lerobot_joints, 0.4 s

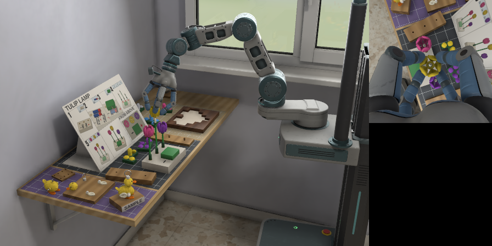R joints -11 2 19 94 -35 43 109, 657 246 233, 22 45 -86, 37 -86 -36, 35, tips 0 -27 157, 27 0 157, 0 27 158, -28 0 157. Torso joints 584. Base. Camera 56 1842 967, 26 -87 -42, -96 -28 -2
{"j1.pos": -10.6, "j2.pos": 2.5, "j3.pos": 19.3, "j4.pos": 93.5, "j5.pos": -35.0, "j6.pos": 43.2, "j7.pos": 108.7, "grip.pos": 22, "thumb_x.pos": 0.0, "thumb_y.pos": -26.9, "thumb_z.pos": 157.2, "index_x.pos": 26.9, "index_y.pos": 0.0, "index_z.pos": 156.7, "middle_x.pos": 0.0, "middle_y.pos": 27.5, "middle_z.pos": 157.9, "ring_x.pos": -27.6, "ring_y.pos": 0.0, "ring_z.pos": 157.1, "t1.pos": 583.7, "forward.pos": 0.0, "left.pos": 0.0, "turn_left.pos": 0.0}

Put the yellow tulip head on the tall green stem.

{"j1.pos": -10.8, "j2.pos": 2.5, "j3.pos": 19.1, "j4.pos": 94.4, "j5.pos": -34.2, "j6.pos": 42.4, "j7.pos": 108.4, "grip.pos": 13, "thumb_x.pos": 0.0, "thumb_y.pos": -19.2, "thumb_z.pos": 154.2, "index_x.pos": 16.9, "index_y.pos": 0.0, "index_z.pos": 152.7, "middle_x.pos": 0.0, "middle_y.pos": 13.5, "middle_z.pos": 151.7, "ring_x.pos": -15.6, "ring_y.pos": 0.0, "ring_z.pos": 151.9, "t1.pos": 583.7, "forward.pos": 0.1, "left.pos": 0.0, "turn_left.pos": 0.0}
